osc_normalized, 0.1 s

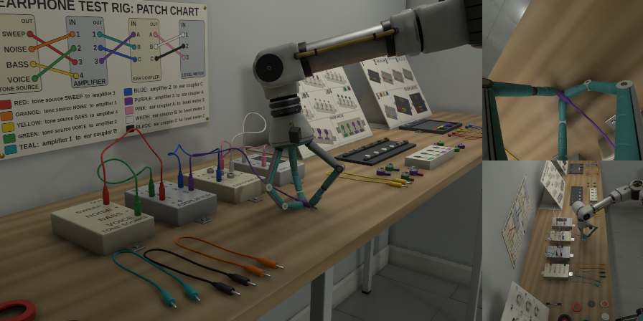R 533 -480 -20, -23 -4 -97, 96 18 -23, 13, tips 0 -17 165, 10 5 166, -9 5 166. Base. Camera 67 282 318, 62 -75 -25, -77 -64 0

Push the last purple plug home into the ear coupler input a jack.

[0.001, -0.001, 0.004, 0.000, 0.000, 0.000, 1.00, 0.000, 0.000, 0.000, -0.007, -0.004, -0.001, 0.000, 0.000, 0.000, 0.000, 0.000, 0.000]
